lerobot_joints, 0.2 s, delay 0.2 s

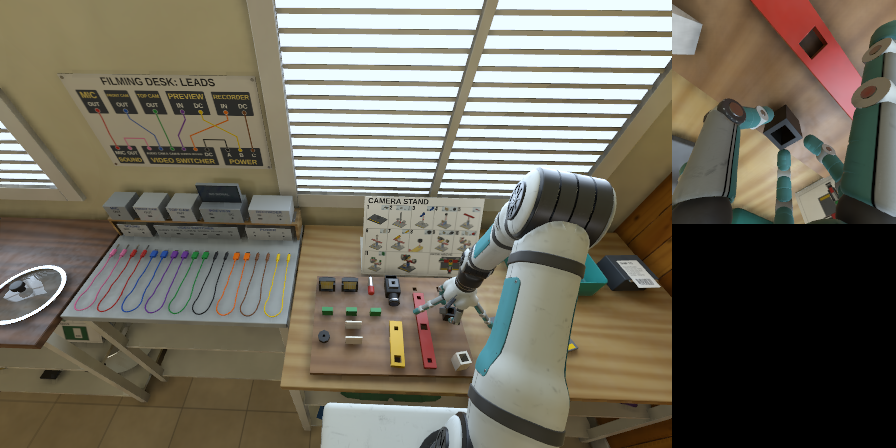R joints 20 47 109 0 23 -11, 513 -168 840, 0 0 -100, 99 -16 0, 51, tips 0 -33 146, 113 -37 129, 20 27 146, -19 27 147, -112 -37 129. Torso joints 772. Base. Camera 24 189 1720, 70 3 -71, 4 -100 0
{"j1.pos": 20.3, "j2.pos": 47.5, "j3.pos": 109.4, "j4.pos": -0.2, "j5.pos": 23.1, "j6.pos": -10.7, "grip.pos": 32, "thumb_x.pos": 0.0, "thumb_y.pos": -33.1, "thumb_z.pos": 146.5, "index_x.pos": 113.3, "index_y.pos": -36.8, "index_z.pos": 128.7, "middle_x.pos": 20.0, "middle_y.pos": 26.9, "middle_z.pos": 146.2, "ring_x.pos": -19.5, "ring_y.pos": 26.9, "ring_z.pos": 146.6, "little_x.pos": -112.5, "little_y.pos": -37.0, "little_z.pos": 129.4, "t1.pos": 771.7, "forward.pos": 0.0, "left.pos": 0.0, "turn_left.pos": 0.0}

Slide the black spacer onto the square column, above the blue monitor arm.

{"j1.pos": 20.3, "j2.pos": 47.7, "j3.pos": 109.4, "j4.pos": -0.2, "j5.pos": 22.8, "j6.pos": -10.6, "grip.pos": 28, "thumb_x.pos": 0.0, "thumb_y.pos": -28.1, "thumb_z.pos": 146.4, "index_x.pos": 113.6, "index_y.pos": -36.7, "index_z.pos": 128.2, "middle_x.pos": 17.0, "middle_y.pos": 23.4, "middle_z.pos": 146.2, "ring_x.pos": -16.5, "ring_y.pos": 22.4, "ring_z.pos": 146.6, "little_x.pos": -112.1, "little_y.pos": -36.6, "little_z.pos": 128.9, "t1.pos": 771.7, "forward.pos": -0.1, "left.pos": 0.0, "turn_left.pos": 0.0}
